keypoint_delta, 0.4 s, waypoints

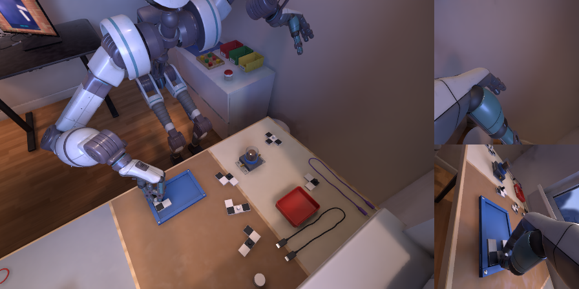R -247 686 305, 2 91 -42, 100 -5 -6, 0, tips 22 42 153, 24 69 155, 9 56 80. L 344 399 844, 58 75 -33, -50 0 -87, 119, tips 21 14 152, 30 -130 154, 6 -130 154. Base. Camera 720, -3 78 62, 100 3 0

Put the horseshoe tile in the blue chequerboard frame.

R498503500505499499496500500t501504499i501496499m500500500 B500500500
